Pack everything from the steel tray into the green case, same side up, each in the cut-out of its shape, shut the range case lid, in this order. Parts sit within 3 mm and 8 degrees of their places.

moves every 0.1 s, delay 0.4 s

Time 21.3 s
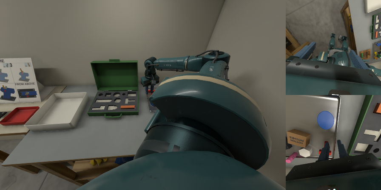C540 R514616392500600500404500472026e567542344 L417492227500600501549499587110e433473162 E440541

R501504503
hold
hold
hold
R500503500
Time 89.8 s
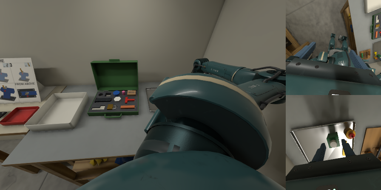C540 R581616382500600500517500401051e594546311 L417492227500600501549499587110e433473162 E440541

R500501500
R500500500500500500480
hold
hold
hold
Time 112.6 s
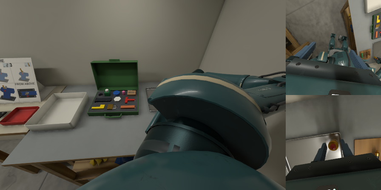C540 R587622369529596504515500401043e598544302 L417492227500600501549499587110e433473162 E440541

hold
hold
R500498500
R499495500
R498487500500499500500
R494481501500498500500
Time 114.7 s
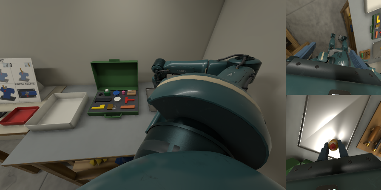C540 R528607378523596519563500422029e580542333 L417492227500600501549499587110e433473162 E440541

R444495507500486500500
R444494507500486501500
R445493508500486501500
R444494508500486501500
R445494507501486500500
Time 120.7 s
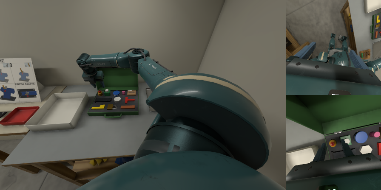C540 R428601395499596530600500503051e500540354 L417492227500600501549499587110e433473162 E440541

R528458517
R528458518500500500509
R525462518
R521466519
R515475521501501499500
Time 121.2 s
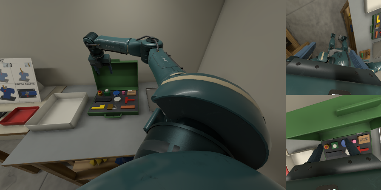C540 R442579403499596529600500503076e511531356 L417492227500600501549499587110e433473162 E440541

R508486520
R502494514
R500497508500500500503
R499499503
hold
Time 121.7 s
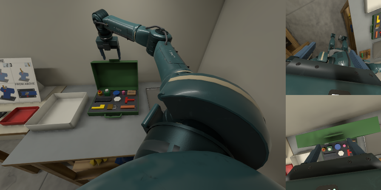C540 R453562413499596529600500502084e512526356 L417492227500600501549499587110e433473162 E440541

hold
hold
hold
hold
R500505499
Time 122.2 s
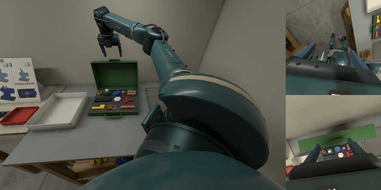C540 R453561416499596529600500502087e511526355 L417492227500600501549499587110e433473162 E440541

R500509499
R500512501
R500513503
R500513503
R500510503
R500506502
R500503501
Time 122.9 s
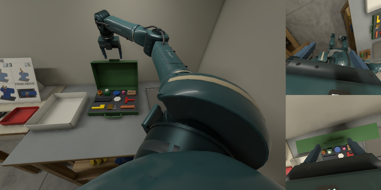C540 R453565416499596530600500502087e512527356 L417492227500600501549499587110e433473162 E440541

hold
hold
R500500500500500500480
hold
hold
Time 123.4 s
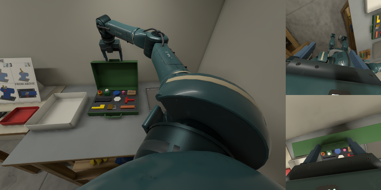C540 R453568418499596529600500502087e511529356 L417492227500600501549499587110e433473162 E440541

hold
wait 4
R500500499
R500499496
R500498489
R501496481
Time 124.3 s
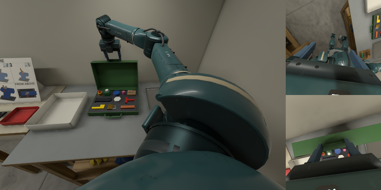C540 R453568418499596529600500502070e511529356 L417492227500600501549499587110e433473162 E440541

R501496470
R501496463
R501499458
R501502457
R501506456
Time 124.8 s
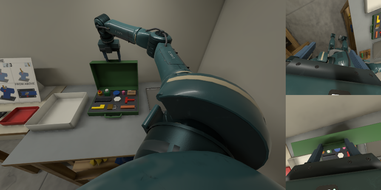C540 R454567410500595530600500502070e517529356 L417492227500600501549499587110e433473162 E440541

R501509458
R502513458
R501517460
R501520461498500500500
R501523462496500500500e504502500
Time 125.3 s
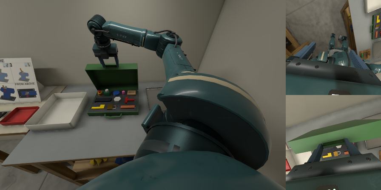C540 R454568388500595530600500502070e526530357 L417492227500600501549499587110e433473162 E440541

R501526465495500500500
R501529467496500500500
R501533469496500500500
R501534472496500500500
R501537475496501500500
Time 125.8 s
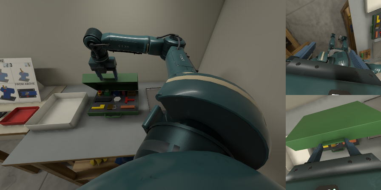C540 R454579367499596527600500503070e529533357 L417492227500600501549499587110e433473162 E440541

R501538478496501500500
R501539482496501500500
R501539485496500500492
R500535490497500500500
R500530493
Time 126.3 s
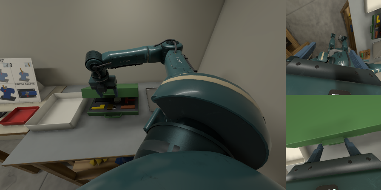C540 R455596353500598521600500503070e527538358 L417492227500600501549499587110e433473162 E440541

R500521496498501501500
R500515498e499502500
R500511499
R500508500499500501500
R500508500
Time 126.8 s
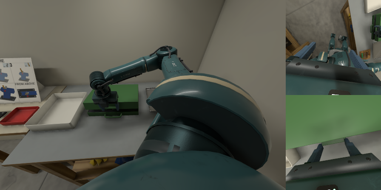C540 R455612347501598517600499503070e525542358 L417492227500600501549499587110e433473162 E440541

R500509500
R500508500
R500505500
R500506500
hold
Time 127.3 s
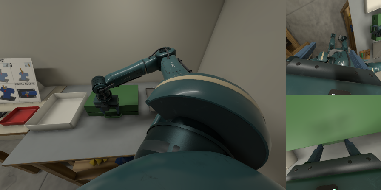C540 R455617346500599515600500502070e524543358 L417492227500600501549499587110e433473162 E440541

hold
R500504500499500500516
R500502500
R500501500
hold
R499498501
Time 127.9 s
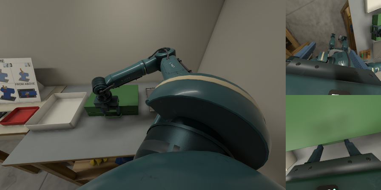C540 R455617346500599516600500502070e524544358 L417492227500600501549499587110e433473162 E440541

R499496500
R500491499
R500484497
R500476496
R500470496
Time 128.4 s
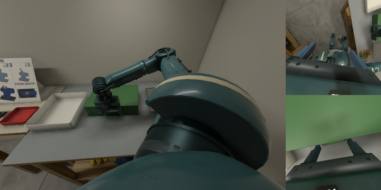C540 R455617346500599515600500502086e524543358 L417492227500600501549499587110e433473162 E440541

R501466496
R501464496
R500466496
R500471496e501489500
R500482498e500492500
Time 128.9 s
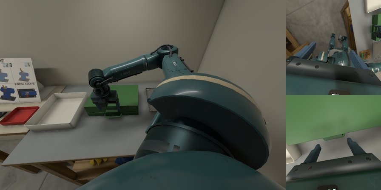C540 R455604344499599515600500502086e526540358 L417492227500600501549499587110e433473162 E440541

R500491499e500496500
Re500499500
hold
hold
hold
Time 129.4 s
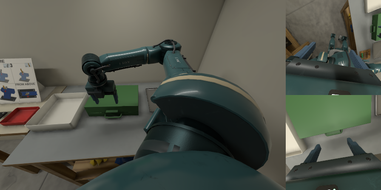C540 R455592343499599515600500502086e526536358 L417493227500600501549499587110e433473161 E440541

hold
hold
hold
hold
hold
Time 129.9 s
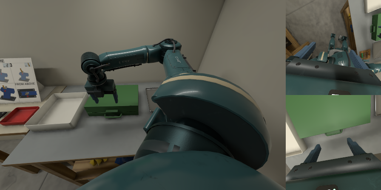C540 R455592342499599515600500502086e526536357 L417492227500600501549499587110e433473162 E440541

hold
hold
hold
hold
hold
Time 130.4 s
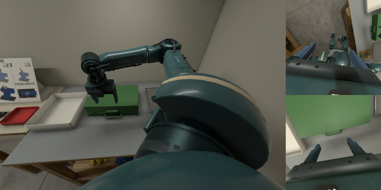C540 R455592342500599515600500502086e526536357 L417492227500600501549499587110e433473162 E440541

done
